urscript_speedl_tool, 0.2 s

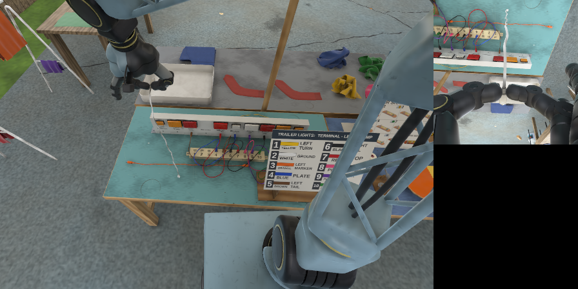R -197 415 477, -1 96 28, -100 -2 3, 4, tips 0 -17 158, 30 94 177, 0 10 161, -30 94 176. Base. Head -2 57. Camera 1911, 0 83 55, 100 0 0

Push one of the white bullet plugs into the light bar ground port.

speedl(in_tool([0.056, 0.196, 0.170, -0.87, 0.53, -0.22]), a=5)
rq_move(255)
set_thumb([0.000, -0.005, 0.005])
set_index([0.000, 0.000, 0.000])
set_middle([0.000, 0.010, 0.010])
set_ring([0.000, -0.008, 0.004])
set_base([0.000, 0.000, 0.00])
set_head([0.00, 0.00])
